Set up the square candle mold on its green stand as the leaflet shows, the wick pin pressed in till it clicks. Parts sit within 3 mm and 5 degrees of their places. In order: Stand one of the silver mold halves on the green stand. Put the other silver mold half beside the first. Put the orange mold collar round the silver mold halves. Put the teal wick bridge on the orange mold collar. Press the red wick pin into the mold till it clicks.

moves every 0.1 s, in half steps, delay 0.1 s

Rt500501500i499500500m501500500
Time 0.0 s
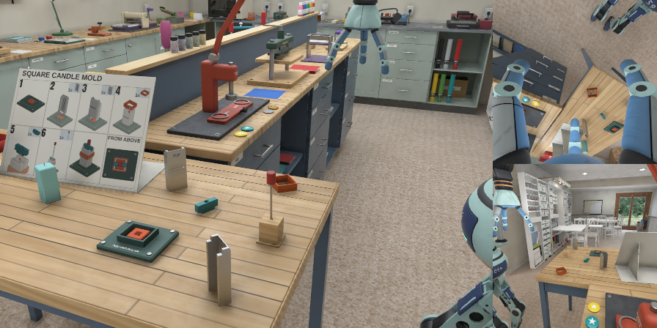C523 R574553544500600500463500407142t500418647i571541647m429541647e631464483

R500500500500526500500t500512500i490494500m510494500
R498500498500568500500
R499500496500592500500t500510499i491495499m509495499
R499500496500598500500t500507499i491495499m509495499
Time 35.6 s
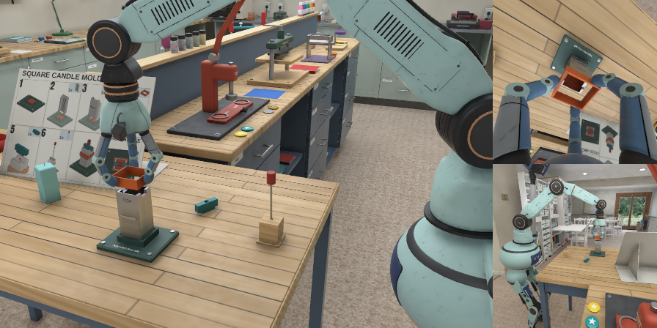C523 R444589445501600501407501537057t500465646i533519646m469518647e524495435

hold
hold
R500502502500500502500
hold
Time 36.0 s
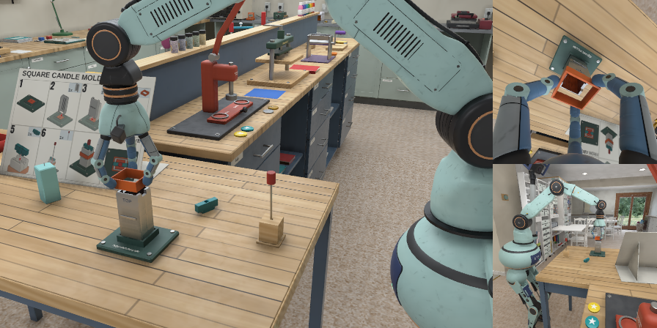C523 R444589445500600501407500537057t500465646i533519646m469518647e525495435

R500500500
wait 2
R502506502
R504512503
R502514502
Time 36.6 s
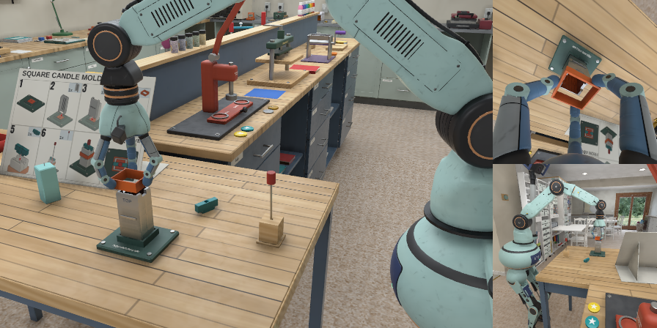C523 R444590445500600501407499537057t500465646i533519646m469518647e525495435

R500514500
R500516500m513495497
R500518500
R500526500
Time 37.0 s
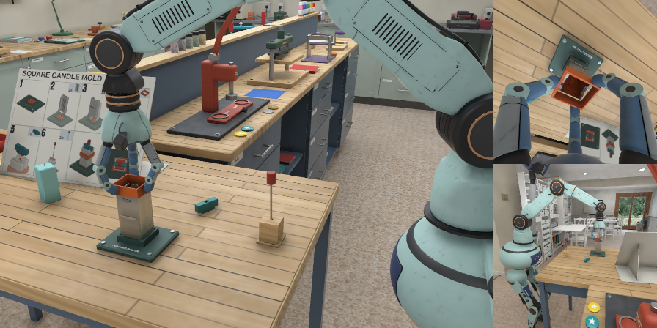C523 R444593445500600501407499537057t500465646i533519646m469518647e524496435

R500534500
R500538500
R500536500500500502500
R500528500
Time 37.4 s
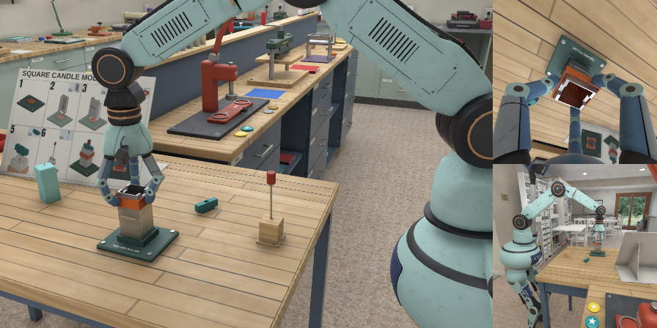C523 R444600445500600501407499537057t500465646i533519646m469519647e522499435

R500518500
hold
R500502500
hold
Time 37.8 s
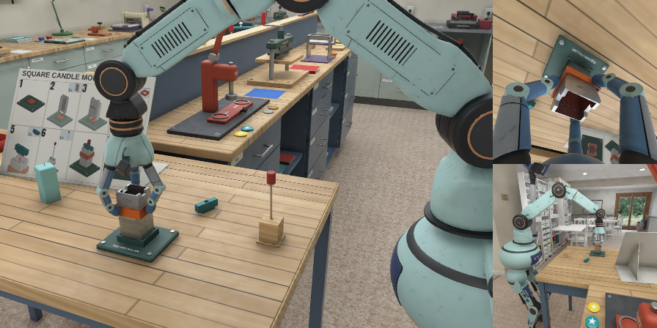C523 R444604445499600501407499537058t500464646i533520646m468519647e521500435

hold
Rt500503499i493497498m507498498
Rt500499500i499500500m501500500
Rt500498500i502501500m498501500
Rt500496500i503502500m497502500
Rt500492500i507504500m493504500
Rt500492500
Ri503501500
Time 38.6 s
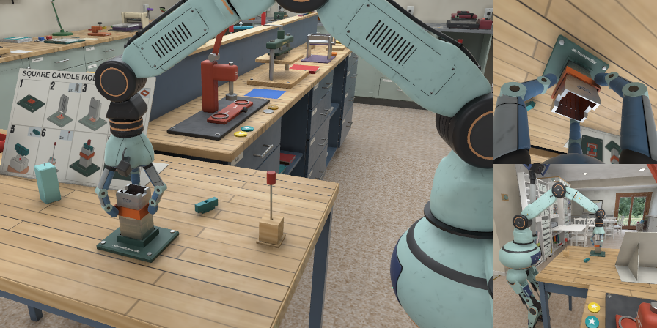C523 R444604445499600501407499537072t500457646i539523646m462522647e521500435

hold
hold
hold
R500472500
R500440502500502500500t500505501i495497500m505497500
